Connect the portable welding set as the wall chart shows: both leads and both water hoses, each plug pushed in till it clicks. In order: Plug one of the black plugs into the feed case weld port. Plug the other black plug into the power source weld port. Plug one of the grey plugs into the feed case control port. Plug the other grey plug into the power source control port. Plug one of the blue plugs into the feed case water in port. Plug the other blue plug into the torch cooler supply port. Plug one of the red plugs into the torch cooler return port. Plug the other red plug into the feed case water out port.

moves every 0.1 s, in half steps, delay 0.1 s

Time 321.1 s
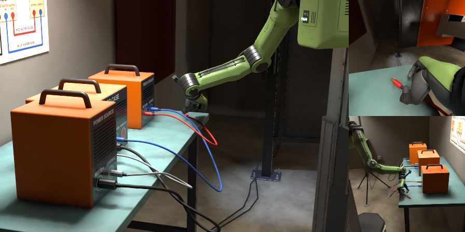C516 R520641771470586540574495567014t517526606i517568608m506543574r490540566e583577741

hold
R493514505497506501500
R486528511496510500500
R484536510494510499500
R489536504494506499500
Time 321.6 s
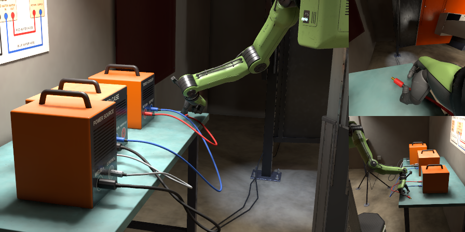C516 R518644772471587540577497564014t517526606i517568608m506543574r490540566e580578739

R497524501496502500500
hold
hold
hold
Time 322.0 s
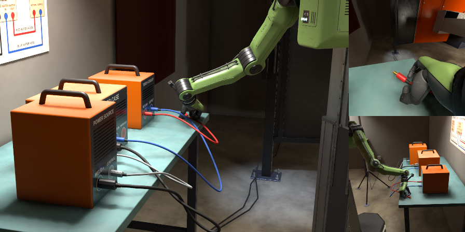C516 R517649773472588538579498562014t517526606i517568608m506543574r490540566e577579736

hold
hold
Rt500504501i500495500
hold
